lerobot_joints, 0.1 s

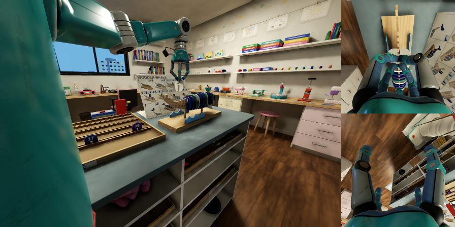R joints 123 68 -89 110 -54 91 156, 372 -196 1179, 0 0 -100, 0 100 0, 126, tips 0 -73 123, 72 0 123, 0 72 123, -72 0 123. L joints 78 67 -51 53 -96 107 139, 542 513 1084, 0 -1 -100, -72 70 -1, 7, tips 0 11 120, 11 0 120, 0 -10 120, -9 0 120. Torso joints 450. Base. Head 52 17. Camera 135 73 1088, 59 75 -30, 78 -62 0
{"right_j1.pos": 122.9, "right_j2.pos": 67.5, "right_j3.pos": -88.8, "right_j4.pos": 110.5, "right_j5.pos": -54.0, "right_j6.pos": 90.5, "right_j7.pos": 155.9, "right_grip.pos": 100, "right_thumb_x.pos": 0.0, "right_thumb_y.pos": -72.6, "right_thumb_z.pos": 123.2, "right_index_x.pos": 72.4, "right_index_y.pos": 0.0, "right_index_z.pos": 123.3, "right_middle_x.pos": 0.0, "right_middle_y.pos": 72.4, "right_middle_z.pos": 123.3, "right_ring_x.pos": -72.4, "right_ring_y.pos": 0.0, "right_ring_z.pos": 123.3, "left_j1.pos": 78.2, "left_j2.pos": 66.9, "left_j3.pos": -51.4, "left_j4.pos": 53.3, "left_j5.pos": -96.0, "left_j6.pos": 107.1, "left_j7.pos": 138.5, "left_grip.pos": 6, "left_thumb_x.pos": 0.0, "left_thumb_y.pos": 10.8, "left_thumb_z.pos": 120.0, "left_index_x.pos": 10.6, "left_index_y.pos": 0.0, "left_index_z.pos": 120.3, "left_middle_x.pos": 0.0, "left_middle_y.pos": -9.9, "left_middle_z.pos": 120.1, "left_ring_x.pos": -9.4, "left_ring_y.pos": 0.0, "left_ring_z.pos": 119.6, "t1.pos": 449.5, "forward.pos": 0.0, "left.pos": 0.0, "turn_left.pos": 0.0, "pan.pos": 51.6, "tilt.pos": 17.3}

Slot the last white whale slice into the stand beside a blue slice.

{"right_j1.pos": 122.9, "right_j2.pos": 67.5, "right_j3.pos": -88.8, "right_j4.pos": 110.5, "right_j5.pos": -53.9, "right_j6.pos": 90.5, "right_j7.pos": 156.0, "right_grip.pos": 100, "right_thumb_x.pos": 0.0, "right_thumb_y.pos": -72.5, "right_thumb_z.pos": 123.2, "right_index_x.pos": 72.3, "right_index_y.pos": 0.0, "right_index_z.pos": 123.3, "right_middle_x.pos": 0.0, "right_middle_y.pos": 72.3, "right_middle_z.pos": 123.3, "right_ring_x.pos": -72.3, "right_ring_y.pos": 0.0, "right_ring_z.pos": 123.3, "left_j1.pos": 78.8, "left_j2.pos": 65.5, "left_j3.pos": -52.0, "left_j4.pos": 50.8, "left_j5.pos": -97.0, "left_j6.pos": 106.3, "left_j7.pos": 139.2, "left_grip.pos": 0, "left_thumb_x.pos": 0.0, "left_thumb_y.pos": 1.6, "left_thumb_z.pos": 114.7, "left_index_x.pos": -9.3, "left_index_y.pos": -1.0, "left_index_z.pos": 107.2, "left_middle_x.pos": 1.0, "left_middle_y.pos": 8.1, "left_middle_z.pos": 108.0, "left_ring_x.pos": 6.5, "left_ring_y.pos": -1.0, "left_ring_z.pos": 109.4, "t1.pos": 449.6, "forward.pos": -0.2, "left.pos": 0.0, "turn_left.pos": 0.0, "pan.pos": 51.6, "tilt.pos": 17.3}
